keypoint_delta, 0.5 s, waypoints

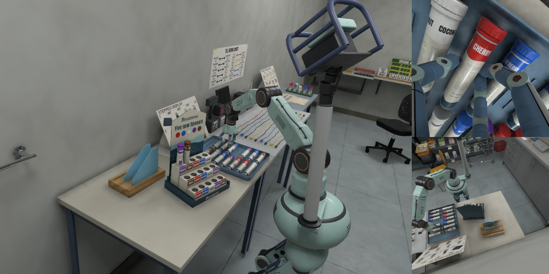R 231 823 1709, 2 100 1, 87 -1 -50, 22, tips 0 -40 147, 8 4 147, -7 4 147. Base. Camera 853, 4 41 91, 99 -11 0

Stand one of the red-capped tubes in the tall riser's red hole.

R499505501504500498496500503t500500500i499500500m500501500 B500500500
